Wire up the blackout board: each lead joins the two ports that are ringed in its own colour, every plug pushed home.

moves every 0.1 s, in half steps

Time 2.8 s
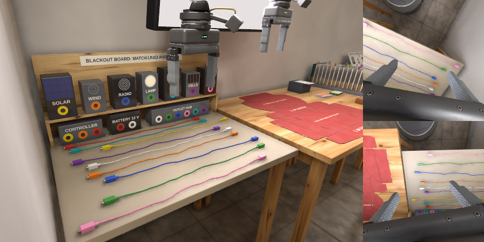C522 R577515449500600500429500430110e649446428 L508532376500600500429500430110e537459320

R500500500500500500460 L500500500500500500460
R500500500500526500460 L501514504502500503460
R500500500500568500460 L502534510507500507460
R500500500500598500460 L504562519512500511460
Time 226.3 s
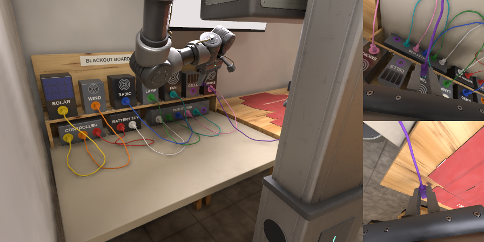C522 R639590456541591497508500600014e672524407 L521553490473585545430514430014e478525417

R496502517499488502500 L480518493499502502500
R491502530499478502500 L466530489499504504500
R485504543497470500500 L456536486498506506500
R478504548496464502500 L450538484497508505500
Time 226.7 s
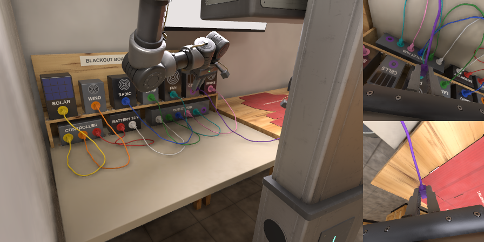C522 R637590461540591501494501600014e671525410 L516558488471585545428512432014e474526413

R474504548495460504500 L447538485496510502500
R467502540495460504500 L448534488496512502500
R461502534494462501500 L447530492499512502500
R455500529493462503500 L443528497500512500500
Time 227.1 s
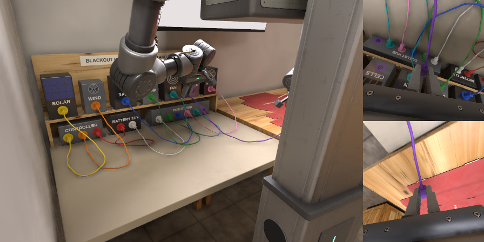C522 R630591471537592509464506593014e668528415 L503566485474585545422509438014e468530404

R451500524492462501500 L442526506502512497500
R445500520492462501500 L442522513503512495500
R441498517492462501500 L445518520506510495500
R436498514490462503500 L448516525508506496500
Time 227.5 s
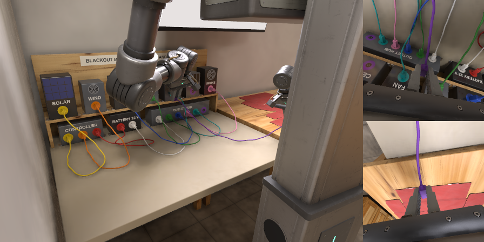C522 R618591475533593513440510579014e662531420 L492571488481585549418513445014e469534392

R431500511490462503500 L454512527509504494500
R426500512490460503500 L466508520
R422498511493460503500 L484504508504502498500
R420498510493462503500
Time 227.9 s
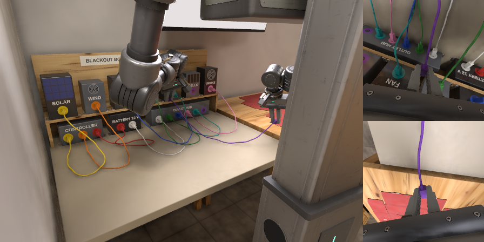C522 R603591477527595516420513558014e653535424 L486572492484583553417517447014e472536389

R419500511494462501500 L500500500
R418502513494462501500
R415502516496460499500
R417502520497460500500
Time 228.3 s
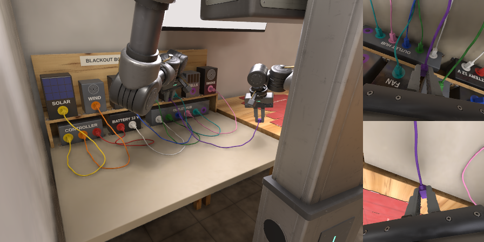C522 R586591480523595520407515534014e643539431 L486572492484583553417517447014e472536389

R417504525498460499500
R418506530500462497500
R420506537502462497500
R424508542503462495500
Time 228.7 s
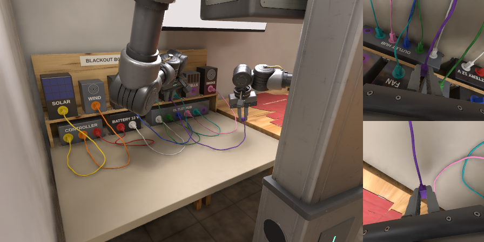C522 R571592486519595525402517510014e631539440 L486572492484583553417518447014e472536389

R429510548507462493500
R433510553509462491500
R439512560510464490500
R444514563510464490500
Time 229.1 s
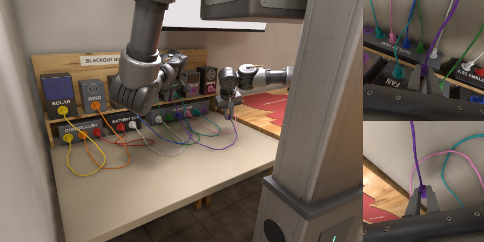C522 R557595496518592535404524485014e621536454 L486572492484583553417517447014e472536389

R447514568511466488500
R453514570512466486500
R457514575513468485500
R463516577514468483500
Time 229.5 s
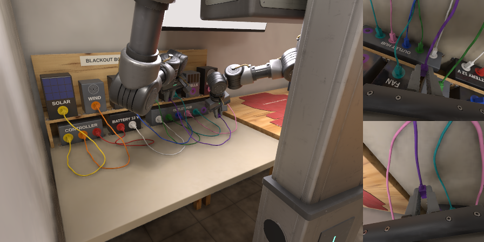C522 R546599513517586549415538464014e610528469 L486572492484583553417517447014e472536389

R465516578514470483500
R470512567513474485500
R479508551510482490500e453468528
R488504528506490495500
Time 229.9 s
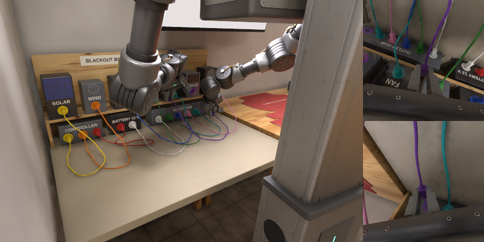C522 R541601526516579559426549454014e598520477 L486572492484583553417518447014e472536389

R496500512
R500500500500498500500
hold
hold
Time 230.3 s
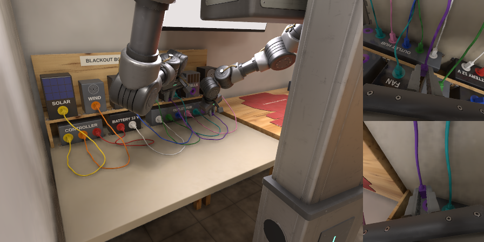C522 R541601527516579559427550453014e597519478 L486572492484583553417518447014e472536389

hold
hold
hold
R500500497
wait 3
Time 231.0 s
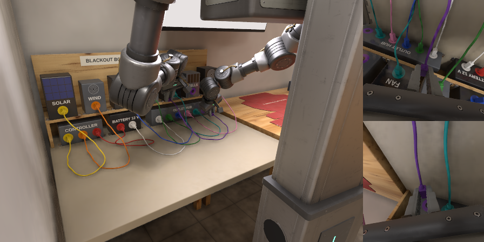C522 R540601526516579559427549453014e597519478 L486572492484583553417518447014e472536389

R492498514500500497500
R486498527
R480498535
R481500531
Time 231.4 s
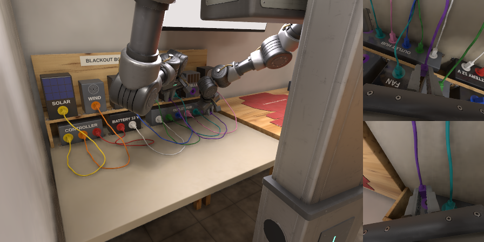C522 R538601531517579559427550453014e591517478 L486572492484583553417518447014e472536389

R484498526
R486498520
R487500518
R486500520
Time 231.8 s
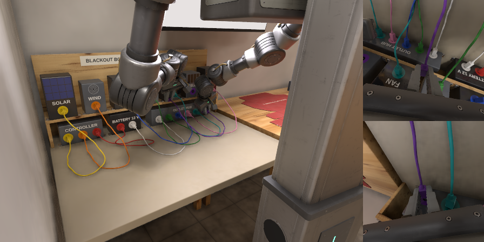C522 R535601535517579559427550453014e585515478 L486572492484583553417518447014e472536389

R488500521
R486500524
R485500528
R485500528
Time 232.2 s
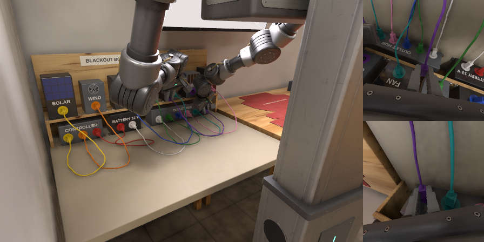C522 R534601537518579558428551453014e579513477 L487571491484583553417518447014e472536389

R485500529 L497504505498500499500
R483500527
hold
hold
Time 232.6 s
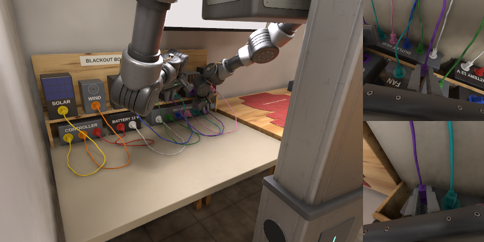C522 R534601537519579558428551454014e577513476 L487571491484583553417518447014e472536389

R483498527
R487498522
R495498511
R497498505
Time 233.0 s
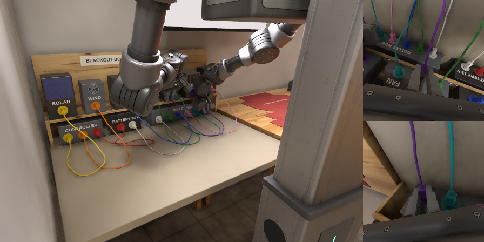C522 R534601537519580557428551453014e580513477 L486572491484583553417518447014e472537389

R499498504
R497498505503496502511
R497498505503498502500
R497498505 L500500503
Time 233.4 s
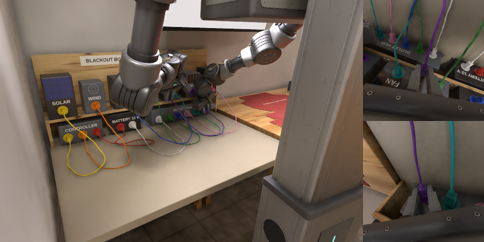C522 R534601537517579559427551453024e581514478 L486572491484584553417518447014e472536389

R502502501
hold
L501500498
hold
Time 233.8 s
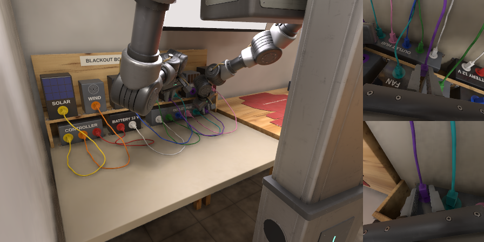C522 R534601538517579559427550453025e582514478 L486572492484584552417518447014e472536389

R498500499
L498500499
R498498499
R501492491
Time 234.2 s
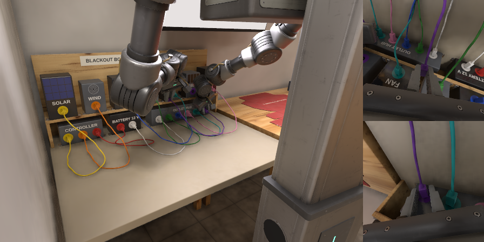C522 R534601537517579559427550453025e582514478 L486572492484584552417518447014e472536389

R502482480
R506472463
R510462451
R525460440
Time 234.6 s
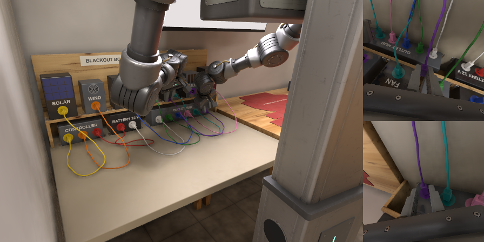C522 R535596531517579559427550453025e591517479 L486572492484584552417518447014e472536389

R538458436 L503498500
R548458431 L513492502
R554458430 L527484507
R565460436500500500500 L546474511
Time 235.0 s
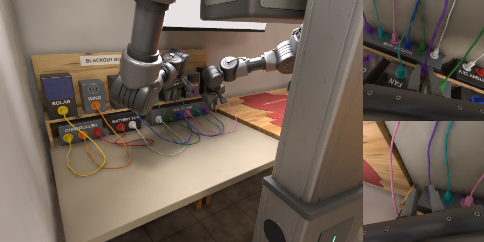C522 R543587517516579559427550453025e608523476 L489571492484584552417518447014e472536391

R574464450499500502500 L561466514
R589468467499500504500 L571468518500502500500
R597472480500500507500 L572480523502504497500
R604472488497500508500e612502466 L574504537505506493500
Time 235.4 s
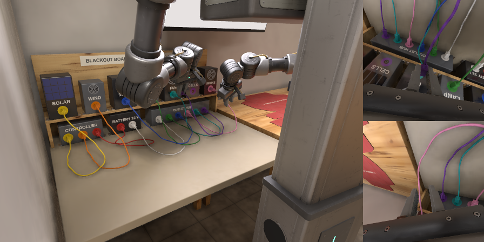C522 R561580509513580559426547453025e629526471 L502565496485583553417518448014e474534399

R598476489493502510500e607506448 L573528549506508492500
R575486487487504515500e582522421 L571528562502504494500
R552498488481506521500e550540394 L569520565497500498500
R550510484483502520500e544532392 L565514568495494504500
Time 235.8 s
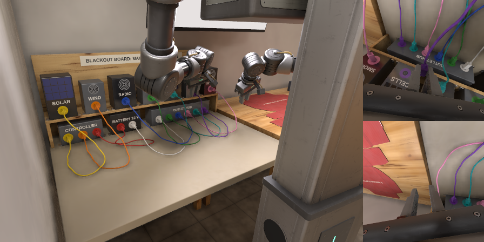C522 R576576507505586551420535450025e645531455 L517570508489583554416522450014e485531410

R559514483490498515500e552514409 L555518561496492509500
R541508487496496509500e537500450 L532512537
R518502495e517498483
Re505498503 L498500499
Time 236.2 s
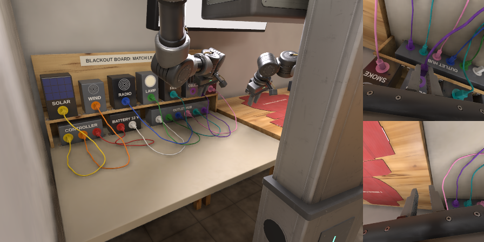C522 R585578504498588547419526448025e652533442 L525572516484584552417517447014e493525421

hold
hold
hold
hold
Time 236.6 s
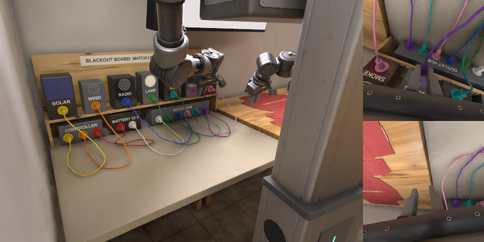C522 R584578504498588547419526448025e652532442 L524572516484584552417518447014e493525420

hold
R500500500 L500500500
hold
hold
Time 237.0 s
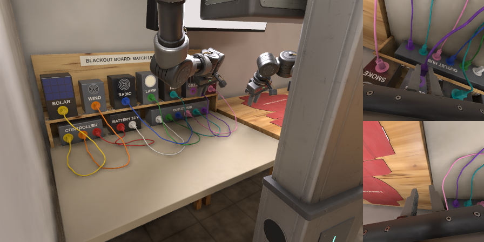C522 R585578504498588547419526448025e652533442 L524572516484584552417518447014e493525420

L503498500
hold
hold
hold
